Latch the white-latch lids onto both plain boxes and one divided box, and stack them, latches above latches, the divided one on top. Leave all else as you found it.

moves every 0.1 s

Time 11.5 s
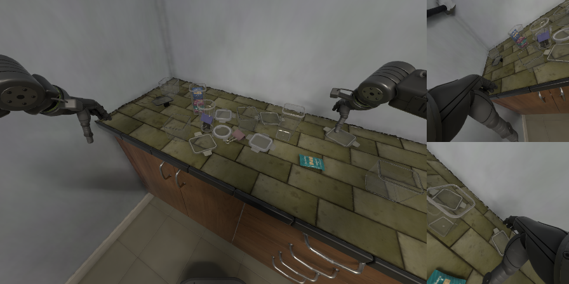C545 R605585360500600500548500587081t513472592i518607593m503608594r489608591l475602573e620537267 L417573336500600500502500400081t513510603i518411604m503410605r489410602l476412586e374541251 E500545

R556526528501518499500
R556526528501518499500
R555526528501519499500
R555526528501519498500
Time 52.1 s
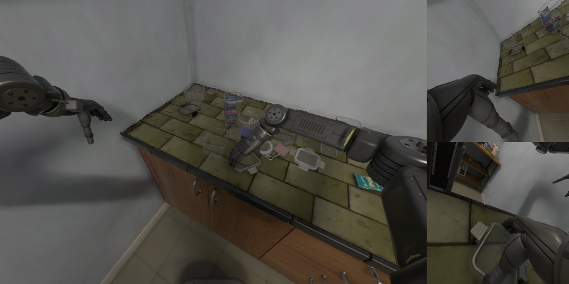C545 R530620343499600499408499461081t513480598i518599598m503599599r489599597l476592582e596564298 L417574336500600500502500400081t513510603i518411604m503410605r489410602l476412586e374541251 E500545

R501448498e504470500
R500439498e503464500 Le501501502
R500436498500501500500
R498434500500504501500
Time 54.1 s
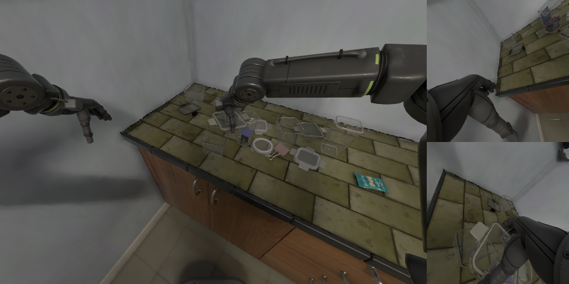C545 R508582357499600500464499593081t512479597i518599598m504598600r489598598l476592582e581523299 L417573336500600500502500400081t513510603i518411604m503410605r489410602l476412586e374541251 E500545

R482509512501541500500e447493515
R483517511501539500500e446501515
R485524509501534500500
R490526506501524500500
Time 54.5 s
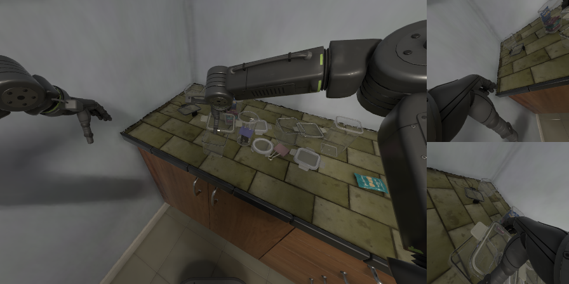C545 R501587362499600501516499599081t512479597i518599598m504598600r490598598l476592582e564522304 L417574336500600500502500400081t513510603i518411604m503410605r489410602l476412586e374541251 E500545

R495522503
R499514500500505500500
hold
hold
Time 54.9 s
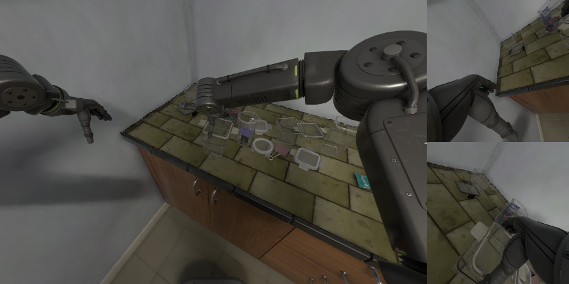C545 R500593363499600501528499596081t512479597i518599598m504598600r490598598l476592582e558525305 L417574336500600500502500400081t513510603i518411604m503410605r489410602l476412586e374541251 E500545

R501500499i501495502r500498501
hold
hold
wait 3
R497505499500500493500
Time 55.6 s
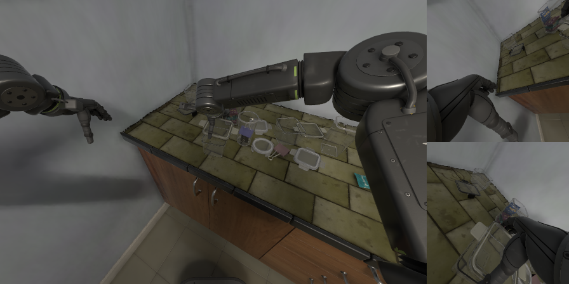C545 R500593363500600501528499596081t512479597i518598598m504598600r490598598l476592582e558525306 L417574336500600500502500400081t513510603i518411604m503410605r489410602l476412586e374541251 E500545

R494512500500499488500
R491518498501499486500
R491519497502500489500
R494517496
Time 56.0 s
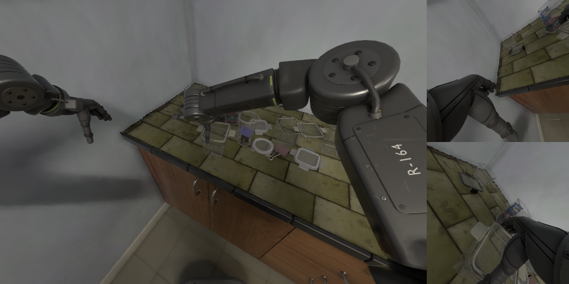C545 R497599362514599502527494596081t512479597i518598598m504598600r490598598l476592582e550528307 L417574336500600500502500400081t513510603i518411604m503410605r489410602l476412586e374541251 E500545

R498513497e488505501
R501508498e494503501
R504504500
R506501501
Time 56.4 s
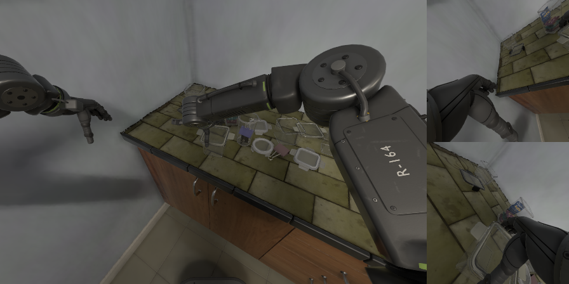C545 R497602362515599503527493596081t512479597i518598598m504598600r490598598l476592582e547529307 L417574336500600500502500400081t513510603i518411604m503410605r489410602l476412586e374541251 E500545

R506500502
R505500501499500502500
R504501500499500504500
R503502499498500506500
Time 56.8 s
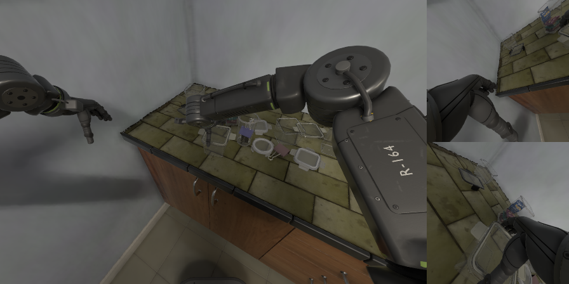C545 R498603363512599502527495596081t512479597i518598598m504598600r490598598l476592582e549530307 L417574336500600500502500400081t513510603i518411604m503410605r489410602l476412586e374541251 E500545

R502503499498500507500
R502504499498500506500
R501504499
hold
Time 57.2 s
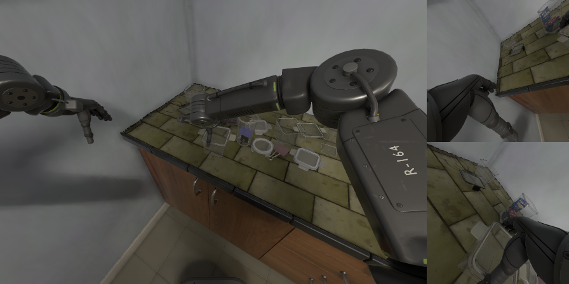C545 R498604363506600500527498596081t513479597i518599598m504599599r490598598l476592582e552531308 L417574336500600500502500400081t513510603i518411604m503410605r489410602l476412586e374541252 E500545

R501503499
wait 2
Rt500501500i500497501m499499500r500499500
Rt499500500i500500501m500500501r500500501
R501501499t499499499i500501499m500501499r500501499l500501499
Rt499498499i500501499m500502499r500502499l500502498
R501500500t498497498i500502498m500502498r500502498l500503498
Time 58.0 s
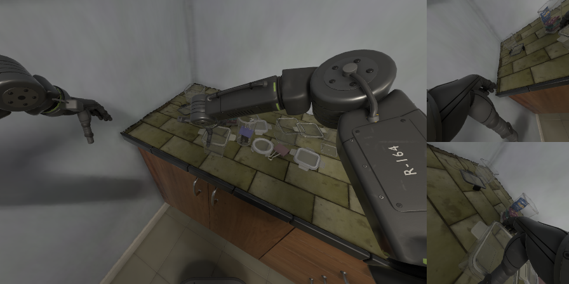C545 R498604363506600500527499596081t513478596i518600597m504600599r490600597l476593582e552531308 L417574336500600500502500400081t513510603i518411604m503410605r489410602l476412586e374541252 E500545

R502498499500499500500t500497498i500503498m500503498r500503498l500503498
R502494499501494500500t501494495i500506495m500506495r500507494l499508493
R502490498501488500500t501495495i499505497m500506496r500507494l499508492
R503488497502479501500t501497497e526500498
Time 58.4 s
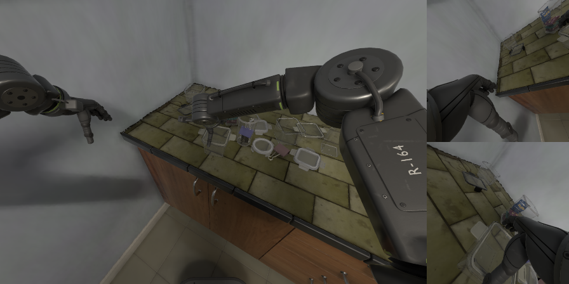C545 R499603363506600500521498598081t513472592i518606593m504605595r490606592l476600575e554530307 L417574336500600500502500400081t513510603i518411604m503410605r489410602l476412586e374541251 E500545

R504488497502471501500e535504498
R505491497502465501500e539504496
R506492497502462502500t500500501e538504495
R505494496502461502500e536503493
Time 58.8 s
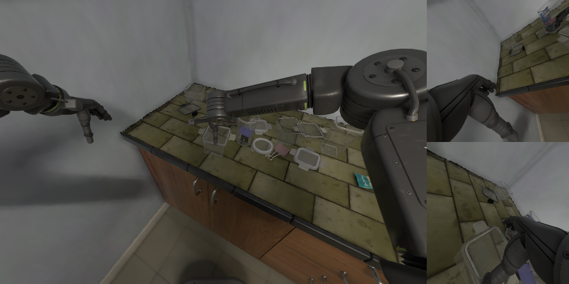C545 R499599363504600504484496599081t513471591i518607593m504607594r490608590l475603572e566530306 L417574336500600500502500400081t513510603i518411604m503410605r489410602l476412586e374541251 E500545

R505494496501461503500e533505493
R505495497501462503500e528507494
R505496498501462503500
R505497498501462503500
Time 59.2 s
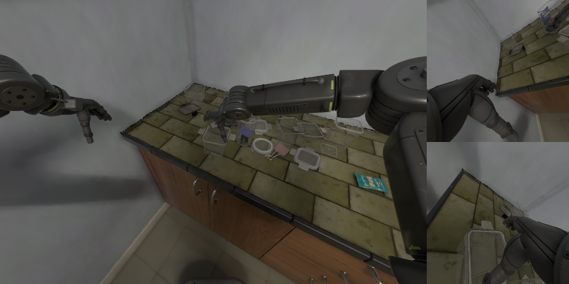C545 R501598362499600506442494581081t513471592i518607593m504607594r490608590l475603572e577532304 L417574336500600500502500400081t513510603i518411604m503410605r489410602l476412586e374541251 E500545

R505497498500461503500
R505497498500462503500
R505497498500463503500
R505498498500469503500
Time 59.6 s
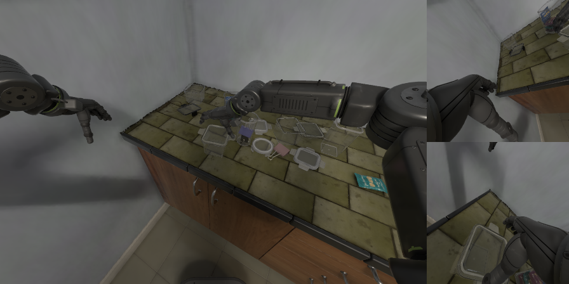C545 R502597361494600505412493548081t513471592i518607593m504607594r490608590l475603572e583542304 L417574336500600500502500400081t513510603i518411604m503410605r489410602l476412586e374541251 E500545

R504499498500476503500
R503499498500485502500
hold
hold
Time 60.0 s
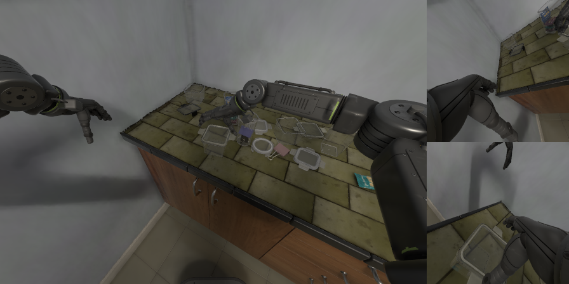C545 R502597361491600503404490528081t513471592i518607593m504607594r490608590l475603572e583549305 L417574336500600500502500400081t513510603i518411604m503410605r489410602l476412586e374541251 E500545

hold
hold
R500503499
R500507500500501500500
R500513500
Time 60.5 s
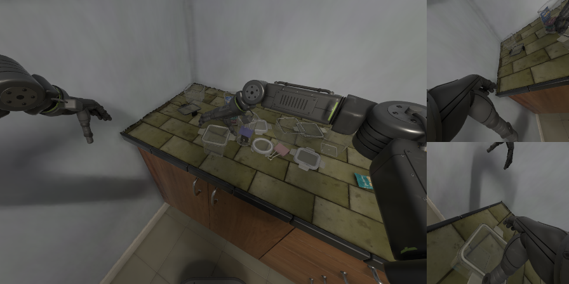C545 R502598361491600503404490527081t513471592i518607593m504607594r490608590l475603572e583550305 L417574336500600500502500400081t513510603i518411604m503410605r489410602l476412586e374541251 E500545

R500516499
R500516499500501500500
R500513499e496502502
R500508499e496501502
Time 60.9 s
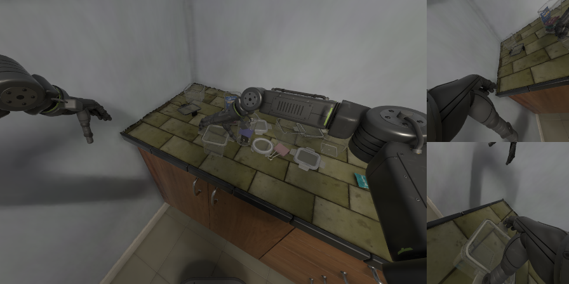C545 R502603361491600503405491528081t513471592i518607593m504607594r490608590l475603572e583552305 L417574336500600500502500400081t513510603i518411604m503410605r489410602l476412586e374541251 E500545

hold
hold
hold
hold
Rt500503502i500496503m500497502r500497502l501497503
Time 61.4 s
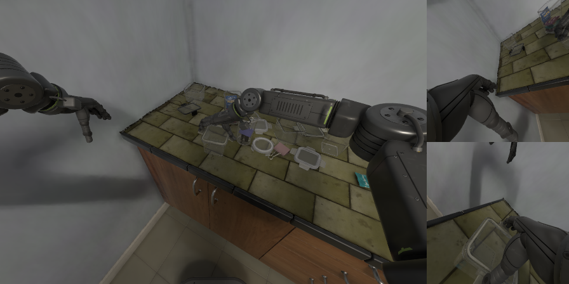C545 R502603361491600503405491528081t513471592i518607593m504607594r490608590l475603572e582551305 L417573336500600500502500400081t513510603i518411604m503410605r489410602l476412586e374541251 E500545

Rt500508506i500490507m500492507r500491506l501493507
Rt500512508i500487509m500488509r500488509l501490510
Rt500502502i500487508m500487508r500488508l501491508
Rt500503501i500495502m500499499r500495504l501496503
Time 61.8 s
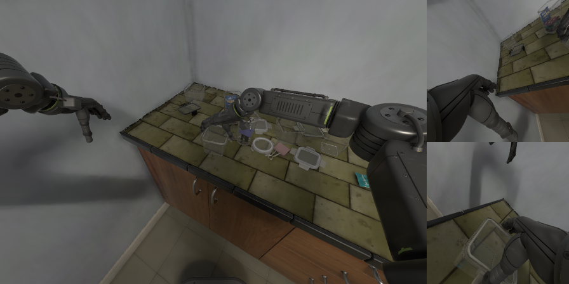C545 R502603361491600503405490528081t513475596i518599599m504600600r490599597l476596580e582551306 L417573336500600500502500400081t513510603i518411604m503410605r489410602l476412586e374541251 E500545

Rt500503501i500498500
R502501499t500506502i500499499m499503497
Rt500508504i500497502m500496502r500495502l500497503
Ri500495503
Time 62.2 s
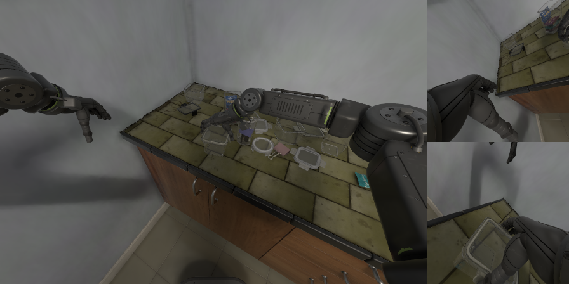C545 R502603361491600503405490528081t513479597i518598599m503600599r490596599l477593582e582551305 L417573336500600500502500400081t513510603i518411604m503410605r489410602l476412586e374541251 E500545

Ri499493503r500496501
Rt499506503i499492504m500496502r500496501l500498502
Rt498507502i499492503m500496501r501496501
Rt498507502i500491503m500495501r501497501
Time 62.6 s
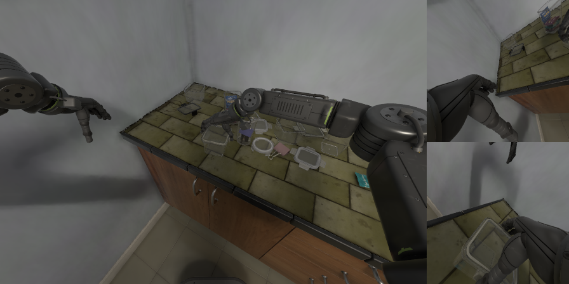C545 R502603361491600503405490528081t514481598i518598600m504598601r489594600l477589585e583551305 L417573336500600500502500400081t513510603i518411604m503410605r489410602l476412586e374541251 E500545

R501501499t498508502
Rt498508503i500490504m500494502r501496501
hold
Rt497509503i499489504m500493502r501495502
Rt497511504
hold
Rt497513504i499488505m500492502r501494502
hold
Rt498515504i499487504r501493502
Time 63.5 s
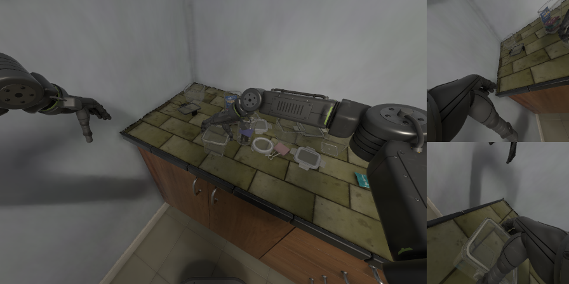C545 R502603362491600503405490528081t513482599i518597600m503598601r489594600l477588586e582551306 L417573336500600500502500400081t513510603i518411604m503410605r489410602l476412586e374541252 E500545

Rt498516504m500491502
Rt498517505i499485505r501492502
hold
Rt498518505i499484505m500490502
Rt498520505
hold
Rt498522505i499483505m500489502r502492503
hold
Rt498524506i499482506m500488503r502490503
Rt499513505i500491504m500494502r501495501
Rt500499500i500499500m500500501r500500499l500501500
R501500499i500501499m500501499r500501499
Rt498500499i500501498m500502498r500502499l500502499
R500499499500500498500t499499499i500502499m500502498r500502499l500502498
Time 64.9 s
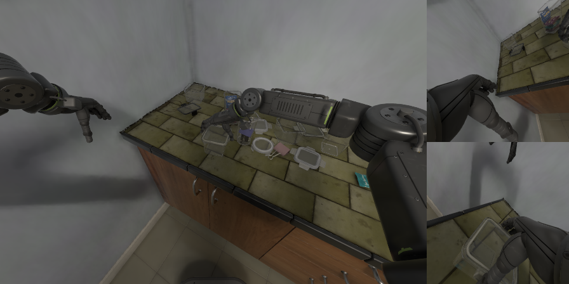C545 R502603361491600503405491528081t513480598i518599599m503599600r489595599l477588585e582551306 L417573336500600500502500400081t513510603i518411604m503410605r489410602l476412586e374541251 E500545

R500500499499500496500t502498498i500502498m500502497r500503498l500503498
R500501499498500494500t501493495i500506495m500506495r500509493l500507494
R500503498498500491500t498494495i500504496m500505496r500509493l499511491
R500503498497500490500t498496496i500503498m500503498r500507495
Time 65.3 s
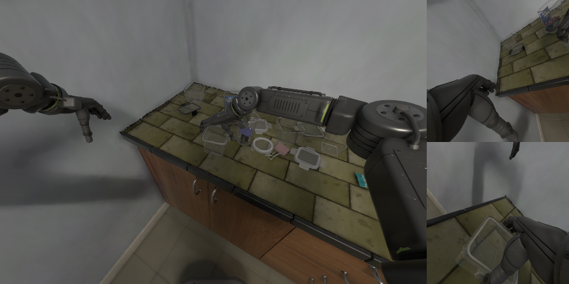C545 R502604361498600501404497528081t513474594i518604594m503604595r489603594l477594581e580549306 L417573336500600500502500400081t513510603i518411604m503410605r489410602l476412586e374541251 E500545

R500502498498500491500t499500499r500502499
R501502499498500494500t501501501l499503497
hold
hold
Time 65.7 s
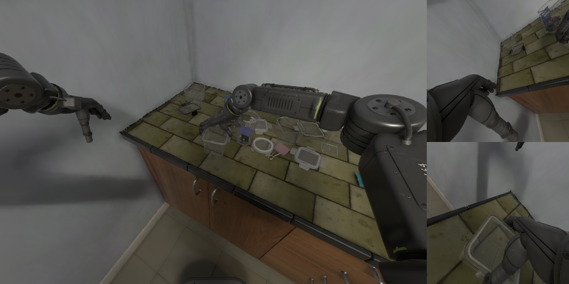C545 R502605361506600498404506528081t513474594i518604594m503605595r489605593l476600576e576548307 L417573336500600500502500400081t513510603i518411604m503410605r489410602l476412586e374541251 E500545

R501499499500500499500
Rt500502501i500499501
Rt500501500
Rt493501501i501494505m500495506r499495505
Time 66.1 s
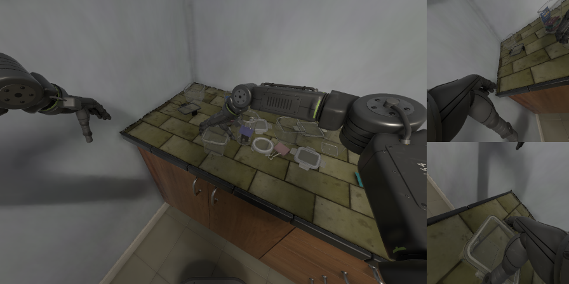C545 R502605361507600498404507528081t513475594i518604595m503605595r489605593l476600576e576547308 L417573336500600500502500400081t513510603i518411604m503410605r489410602l476412586e374541251 E500545

Rt487509505i501493505m500491506r500487506
Rt488517508i501485507m500488505r500484506
Rt490522507i500486505m500484504r501484505
Rt490526505m500484503r500484504
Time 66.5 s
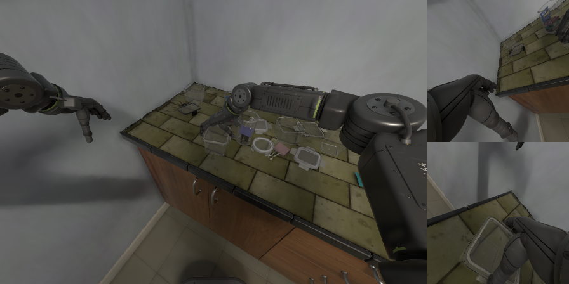C545 R502604361507600498404507528081t502478596i519598598m503598600r489594598l476600576e576547308 L417573336500600500502500400081t513510603i518411604m503410605r489410602l476412586e374541252 E500545

Rt490528505m499484503r500484503
Rt494530506m499484502r500484503
Rt497532506
Rt499531506r500486503
Rt499524506i500491504m499483503
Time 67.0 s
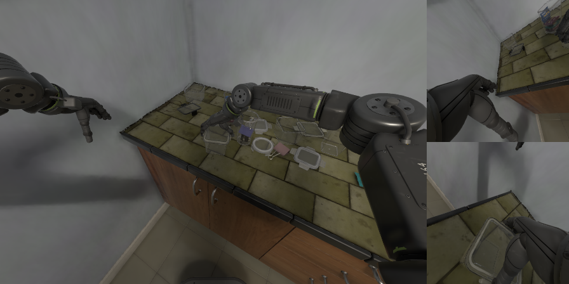C545 R502604361507600498404507528081t497482596i519597598m503597601r489594598l476600576e576547308 L417573336500600500502500400081t513510603i518411604m503410605r489410602l476412586e374541252 E500545

hold
hold
Rt498511503i500495502m500491502r500493502
R500500498t499500500i500499500m501500500r500500501l500501500
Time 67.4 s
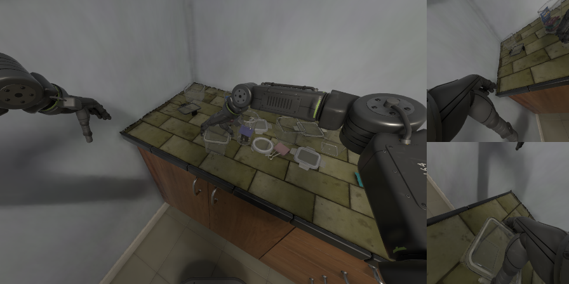C545 R502604361507600498404507528081t498482597i519598598m503597601r489594598l476600576e576547308 L417573336500600500502500400081t513510603i518411604m503410605r489410602l476412586e374541251 E500545

Rt499499499i500500499m500501499r500501500l500501499
R500499498t497498498i500501499m500501499r500501499l500502498
Rt499498498i500501499m500501498r500501499l499502498
R501496499t499497498i500502499m500502498r500501498l499502497
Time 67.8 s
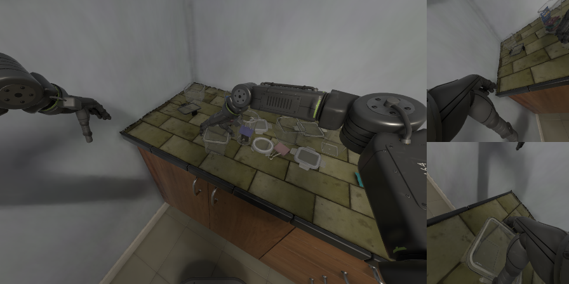C545 R502604361507600498404507528081t497479595i519600596m503600599r489597597l475602574e576547308 L417573336500600500502500400081t513510603i518411604m503410605r489410602l476412586e374541251 E500545

R502487499t501497498i500502498m500502498r500501498l500501499
R502475499i500502499l500499501
R505459500501502500500i500499501r500501500e502478497
R511447501501504500500t500501500
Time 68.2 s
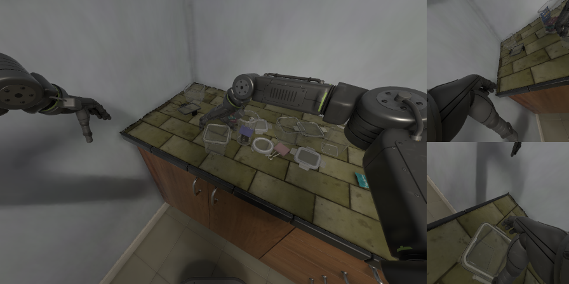C545 R502597361507600498404507529081t498476593i519602595m503602597r489599595l475601574e576544307 L417573336500600500502500400081t513510603i518411604m503410605r489410602l476412586e374541251 E500545

R523443505502508500500t506499501i499499501m500502499r500503499
R536449508503512500500t510499501i499501499r501504498
R550463512504517500500t511498501i499502499r501504498
R559479514504521499500t509499501r501503499e531486481
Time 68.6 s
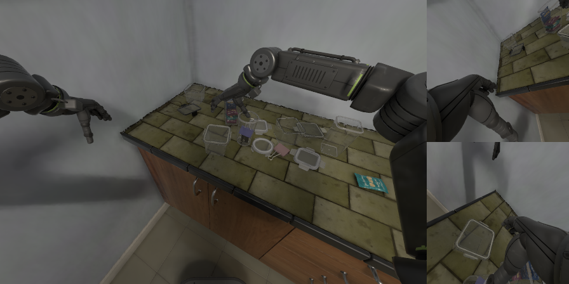C545 R515580365507600501410506544081t508475594i518602595m503604596r489603593l475601575e584536303 L417574336500600500502500400081t513510603i518411604m503410605r489410602l476412586e374541251 E500545

R564492516504523499500e531489480
R566500517505524498500t503500500i500501500r500501500
R566504517505523498500
R566506516505524497500
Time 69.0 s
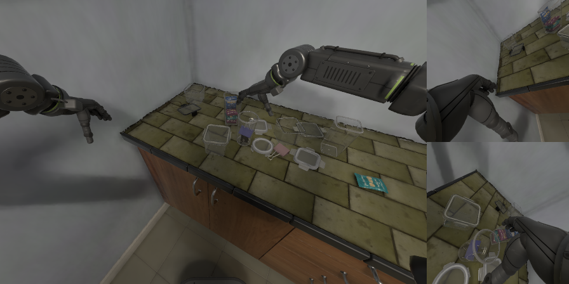C545 R537580371509599504426504567081t512475594i518604595m503604596r490604593l475601575e594533296 L417574336500600500502500400081t513510603i518411604m503410605r489410602l476412586e374541251 E500545

R566505517505524497500
R566505517504524497500e516500487
R566506517504523497500e513500489
R566506517504523496500e509499492
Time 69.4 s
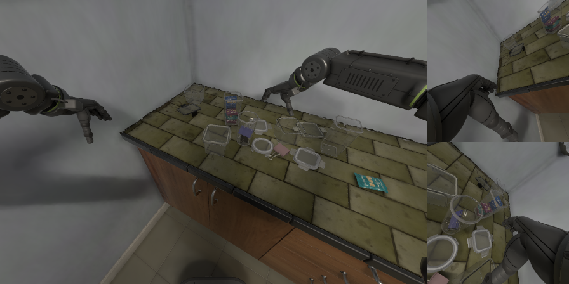C545 R560582378514599506448502585081t512475594i518604595m503604596r490604593l475601575e601534291 L417574336500600500502500400081t513510603i518411604m503410605r489410602l476412586e374541251 E500545

R565506517504524496500
R565507517504524495500
R563509517503523495500
R561512517503522495500
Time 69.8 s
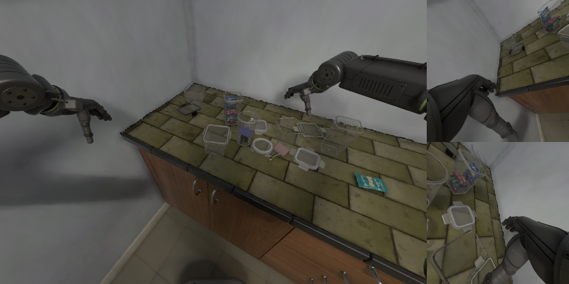C545 R582585384520598505474501596081t512475594i518604595m503604596r490604593l475601575e603535289 L417574336500600500502500400081t513510603i518411604m503410605r489410602l476412586e374541251 E500545

R558517516502521495500
R554522515502520496500e491511512
R547529513502518496500
R540535511502515496500
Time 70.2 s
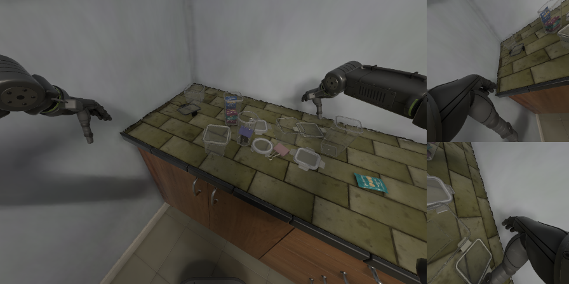C545 R600593390525597501497500600081t512475594i518604595m503604596r490604593l475601575e602539292 L417574336500600500502500400081t513510603i518411604m503410605r489410602l476412586e374541251 E500545

R529541508501511497500
R519544505501507498500
R510539502
R504530500
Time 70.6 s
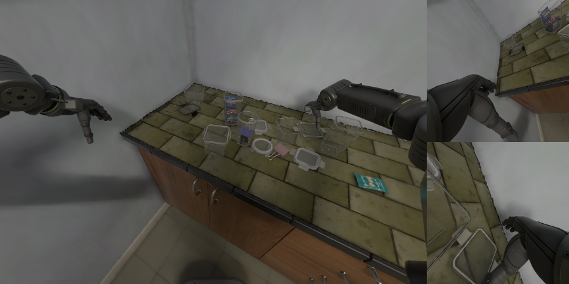C545 R607607392527596500505499600081t512475594i518604595m503604596r490604593l475601575e599546295 L417574336500600500502500400081t513510603i518411604m503410605r489410602l476412586e374541251 E500545

R501518499
hold
hold
hold
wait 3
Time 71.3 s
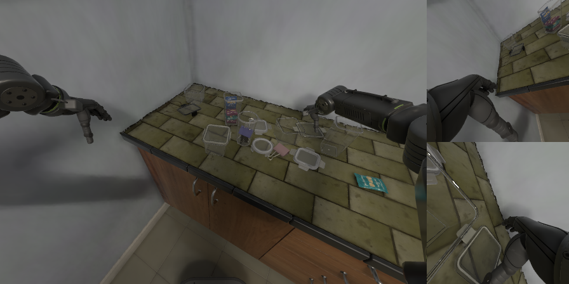C545 R607610392527596500505498600081t512475594i518604595m503604596r490604593l475601575e599549296 L417574336500600500502500400081t513510603i518411604m503410605r489410602l476412586e374541251 E500545

R499499498
hold
hold
hold
R500506498500501500500
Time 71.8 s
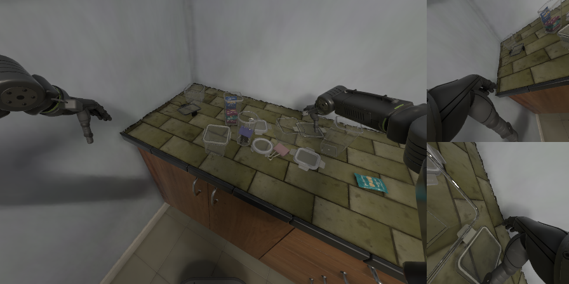C545 R607610392527596500505498600081t512475594i518604595m503604596r490604593l475601575e599549296 L417574336500600500502500400081t513510603i518411604m503410605r489410602l476412586e374541251 E500545

R500513498
R499522498
R499526498
R499525498
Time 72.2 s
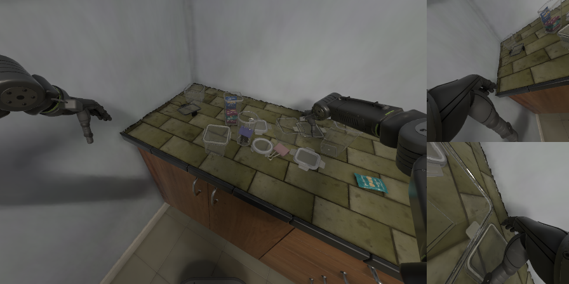C545 R607618392527596500506499600081t512475594i518604595m503604596r490604593l475601575e598552297 L417574336500600500502500400081t513510603i518411604m503410605r489410602l476412586e374541251 E500545

R500519498
R500510498
hold
hold
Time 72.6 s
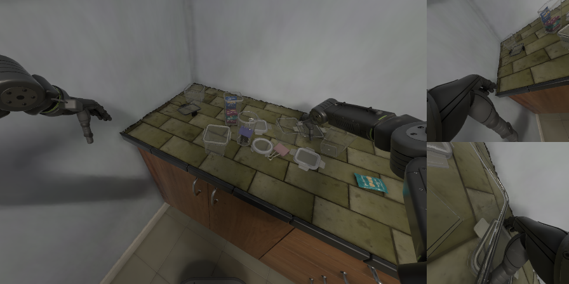C545 R607622391527596500506499600081t512475594i518604595m503604596r490604593l475601575e597555297 L417574336500600500502500400081t513510603i518411604m503410605r489410602l476412586e374541251 E500545

hold
Rt500501501i500495503m500497502r500497502l501499502
Rt500506505i500490507m500492506r500492506l501494506
Rt501511507i500487508m500488508r500488508l501490509
R500500499i500494504m500489507r500490506l501490508
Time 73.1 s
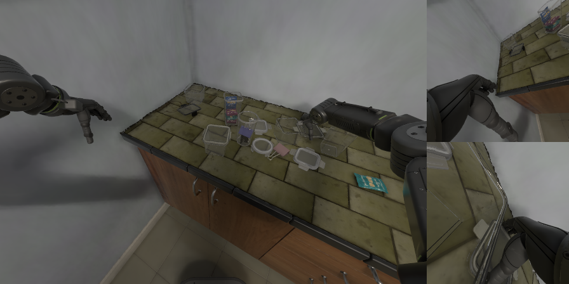C545 R607621392527596500506498600081t512477597i518599599m503598602r490596599l476594581e597555297 L417574336500600500502500400081t513510603i518411604m503410605r489410602l476412586e374541251 E500545

R500501498499500500500t501503501i500495501m500502498r500496502l500496503
Rt500504501i500495501m500502496
Rt499505501r500499500
Rt498504501m500500499r500497501
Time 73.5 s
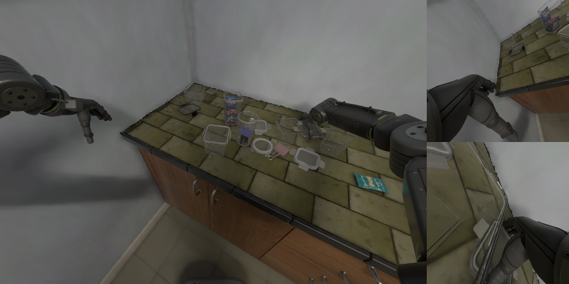C545 R607621392527596500506499600081t513480598i518599598m503599599r489597599l476592583e597555297 L417574336500600500502500400081t513510603i518411604m503410605r489410602l476412586e374541251 E500545

hold
R501501499i500493503m500498501
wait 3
R501491499t497501500i501493503r501495501
R500478499
